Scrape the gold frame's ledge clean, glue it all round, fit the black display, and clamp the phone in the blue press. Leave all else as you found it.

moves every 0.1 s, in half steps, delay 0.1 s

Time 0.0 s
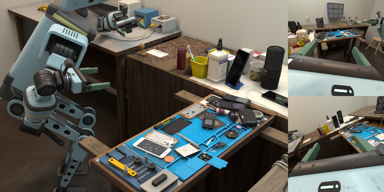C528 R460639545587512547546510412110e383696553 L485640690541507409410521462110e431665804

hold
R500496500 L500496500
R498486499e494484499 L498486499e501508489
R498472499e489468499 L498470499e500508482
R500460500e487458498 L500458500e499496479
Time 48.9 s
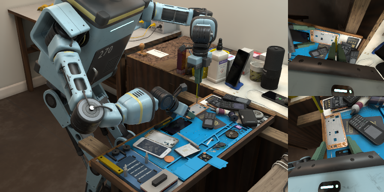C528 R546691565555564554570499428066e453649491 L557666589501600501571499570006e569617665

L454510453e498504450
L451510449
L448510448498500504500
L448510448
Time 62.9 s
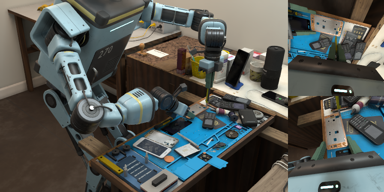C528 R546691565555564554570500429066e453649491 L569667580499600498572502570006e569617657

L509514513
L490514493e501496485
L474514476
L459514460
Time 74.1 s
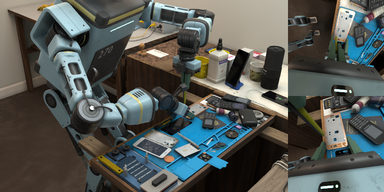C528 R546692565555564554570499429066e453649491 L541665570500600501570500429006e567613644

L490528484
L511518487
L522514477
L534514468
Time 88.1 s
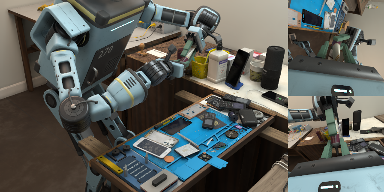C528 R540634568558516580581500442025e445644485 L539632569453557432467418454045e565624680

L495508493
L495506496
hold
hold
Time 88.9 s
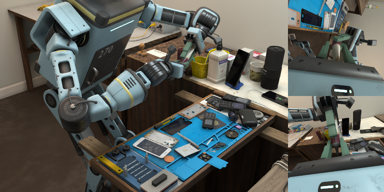C528 R540634568558516580581500442025e445644484 L538633569453557432467418454041e565625679

hold
L498502499500500500496
hold
L500502500500500500496
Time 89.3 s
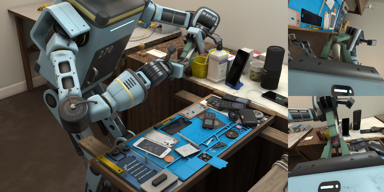C528 R540634568557516580581500442025e445644484 L538633569453557432467418454033e565625679

hold
L501502498500500500496
Le502492501
L498502499501500498496
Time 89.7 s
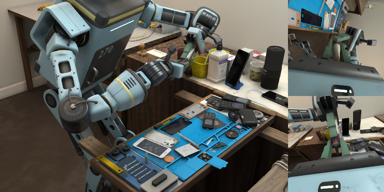C528 R540634568558516580581500442025e445644484 L539633569453557432467418454025e565625679

hold
L498502499500500500500
hold
L501502498500500500496
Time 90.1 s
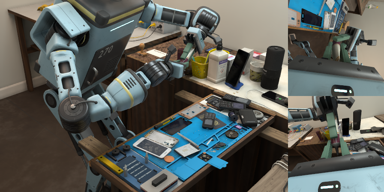C528 R540634568557516580581500442025e445644484 L538633569453557432467418454024e565624679

hold
L498502499500500500505
R501496503502500501513 L498502499
hold
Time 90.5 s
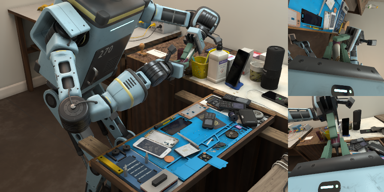C528 R540634568558516580581500442026e445644484 L538633569453557432467418454022e565624679

hold
L502498501500500500505
R499502497
R492510489
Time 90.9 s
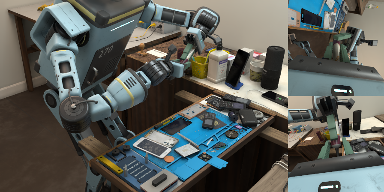C528 R540634568558516580581501442038e445644485 L538633569453557433467418454021e565624679

R487518480 L500500500
R486516482509496504500
R489512486518490509497
R493508492524488514500
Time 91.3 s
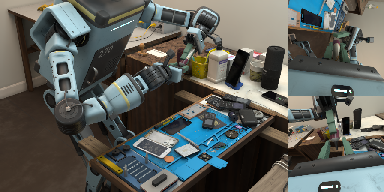C528 R537637565555513582582505444038e441646485 L538633569453557432467418454021e565624679

R495502496526488515500
R496500498529486514500
R496500498529486514497
R498500499528488516500
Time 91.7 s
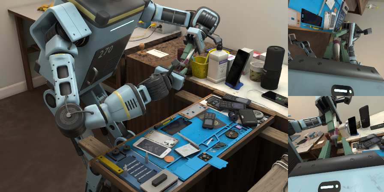C528 R536638564546501589586524455032e440653489 L538633569453557433467418454021e565624679

R498500499530486517496
R498500499533484519500
R499500497537484520500
R497498496535484519500
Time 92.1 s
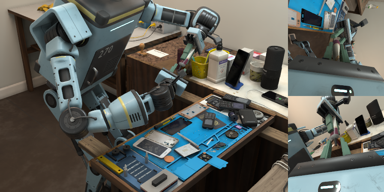C528 R536637563537485592585544472028e441659495 L538633569453557433467418454021e565624679

R497500496530486517497
R499500497522490511500
R500500500514494507500
hold
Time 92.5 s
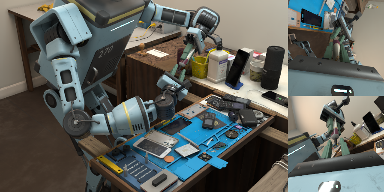C528 R536638563531470590582557490025e443664501 L538633569453557433467418454021e565624679

R500500500
R500500500500500500500
hold
hold
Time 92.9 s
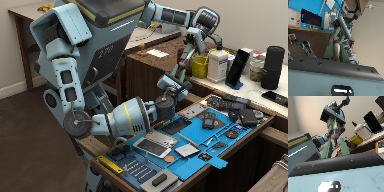C528 R535638563531469590581558492025e443664501 L538633569453557432467418454021e565624679

R502498505499500502500
R502496510
R504494511499502502500
R504494511499502502500
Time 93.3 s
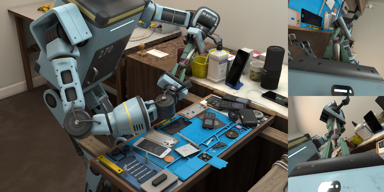C528 R536637564531470590581558491025e443664501 L538633569453557433467418454021e565624679

R502496505499502502500
hold
R500500500
R500500500500500500496
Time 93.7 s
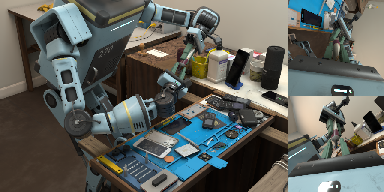C528 R536636565533471590580559490025e443664501 L538633569453557433467418454021e565624679

hold
R500500500500500500496
R500500500500500500496
R500500500500500500496
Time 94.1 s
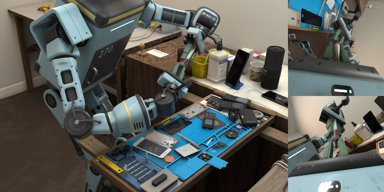C528 R536636565533471590580559490017e443664501 L538633569453557432467418454021e565624679

R500500500500500500496
R500500500500500500496
R500500500500500500496
R500500500500500500497
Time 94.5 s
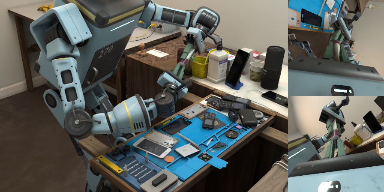C528 R536636565533471590580559490011e444664501 L538633569453557433467418454021e565624679

hold
hold
hold
R500500500496506494500 L500500500513486515500
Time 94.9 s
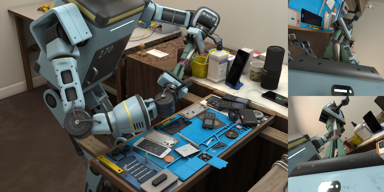C528 R536636565533471590580559490011e444664501 L538633569453557433467418454021e565624679

R500500500491512487500 L500500500524472532500
R500500500488514483500 L500498500529464541500
R500500500486516482500 L500500500532462544500
R502500501485516481500 L500500500536458549500
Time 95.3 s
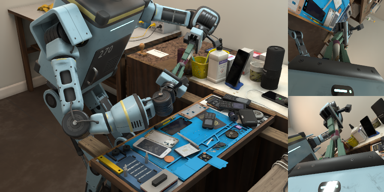C528 R536636565538473589584550480011e442664501 L538633569453557433497423436021e566623679

R502500501484518479500 L501500498539454552500e504478500
R500500500485520477500 L501500498542452556500
R500500500483520476500 L501500498545450558500
R502502501481520475500 L501500498546446560500
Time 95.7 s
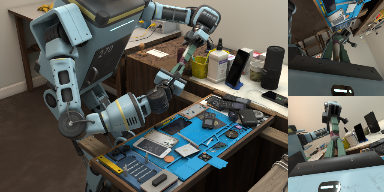C528 R537637565546477586586533462011e438665501 L538633569452558434547454425021e566619679

R502500501482522473500 L503498499547444563500e504478500
R499500502482522473500 L500500500548442566500
R500500500480522472500 L500500500550442567500
R500500500480522472500 L503500499550440567500e503478504
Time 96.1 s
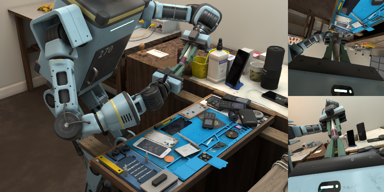C528 R537637565556480580583510445011e434667502 L538632569451559436583510446021e567616679

R502500501480524472500 L503500499552440568500
R502498501480522472500 L503500499552440568500
R500498500480522472500 L503500499550440567500e502478505
R499498502480522472500 L503500499548442566500
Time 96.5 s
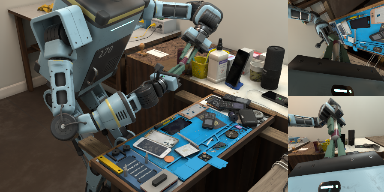C528 R538637564565479573571484432011e431669504 L539632568449559437577564498021e568612679

R499498502482522473500 L502500501548444566500
R499498502481520475500 L503500499545444562500e500478504
R499500502483518476500 L503502499544446560500
R499498502483518476500 L502500501543450557500
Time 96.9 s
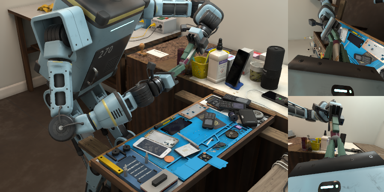C528 R538637564573476564554462425011e427672508 L539632569448556436531582548021e568607680

R499498502485518477500 L502502501541452553500
R500498500486516480500 L503500499538454550500e499476506
R499498502487514480500 L503500499535458546500
R499498502489514481500 L503500499531462542500
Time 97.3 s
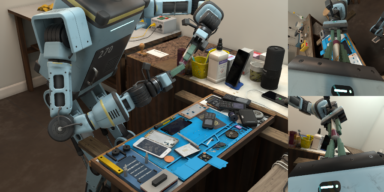C528 R538637564577472558537446425011e425676514 L539632569448555435479566573021e568603681

R499500502490512484500 L502502501527466536500
R499498502494506490500 L502500501516480521500
L503500499505492507500
L501502498500498500500
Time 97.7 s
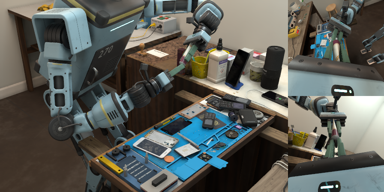C528 R538636564578468554526438426011e423679521 L539632569448555435453546576021e568600682

hold
hold
hold
R499500502 L500500500
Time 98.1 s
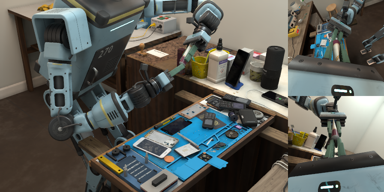C528 R538637564578468554526438426011e423679521 L539632569448555434453546575021e568600682

hold
hold
R500500500 L500500500511486514509
L500500500524472532500e499480502
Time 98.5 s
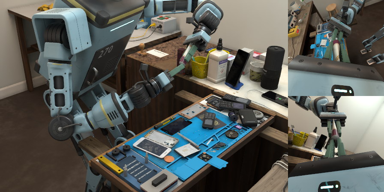C528 R538637564578468554526438426011e423679521 L539632569449555434452545575021e568600682

L500500500532462544500
L500500500537456552500
L500500500540452555509
L499500502539454552500e496464503
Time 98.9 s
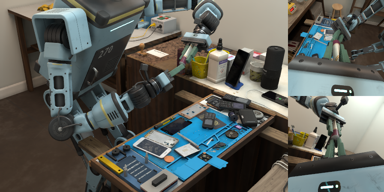C528 R538637564578468554526438426011e423679521 L539633569449554433422505563022e568596682

L499500502535458546500
L500498500530466539500
L503496504517480524500
L507492508
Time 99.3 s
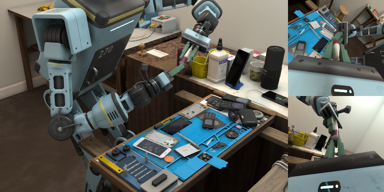C528 R538637564578468554526438426011e423679521 L539632569451555432413466535022e567590682

hold
hold
L500500500
hold
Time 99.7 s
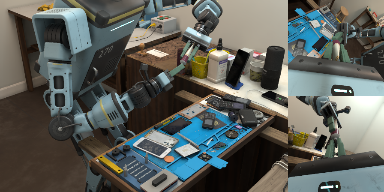C528 R538637564578468554526438426011e423679521 L539631570451555432413465534022e566590684

L501498503500500500509
L505494509498502499500
L509490513497504496500
L508490511492510489500
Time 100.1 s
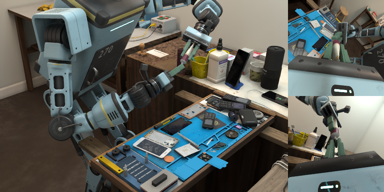C528 R538637564578468554526438426011e423679521 L540631571451554432413465535022e566590684

L505492504486516482500
L504498502485518477500
L502498501483520476500
L501498503483520476500
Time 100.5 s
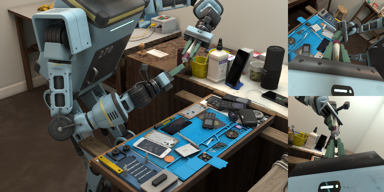C528 R538637564578468554526438426011e423679521 L541629572451555432414481548022e566592686

L501498503481522475500
L501498503478526472500
L504498502475530465500e501512503
L504498502472532462500
